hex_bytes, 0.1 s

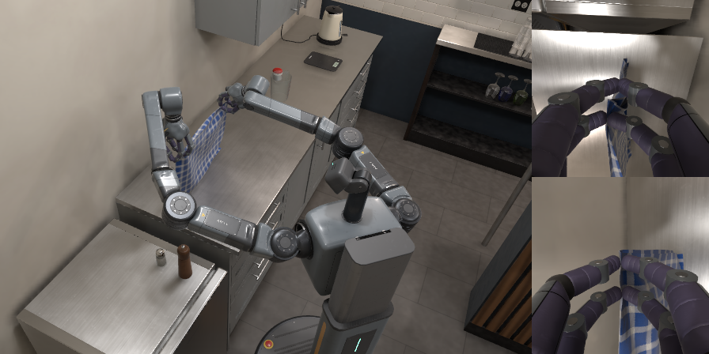R -101 1240 1780, -53 68 51, 62 72 -31, 0, tips 22 -8 177, 22 11 177, -22 10 177, -22 -7 177. L -274 1238 1404, -1 100 0, -91 -1 42, 0, tips 22 4 177, 22 -8 178, -22 -25 173, -22 -6 170. Camera 2449, 5 69 72, 100 -7 0

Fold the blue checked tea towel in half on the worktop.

8158F07C471F7DC7E2FFF80080080080080080080080080080080080080572385F800800800FFF800800800800800800800800800800800800
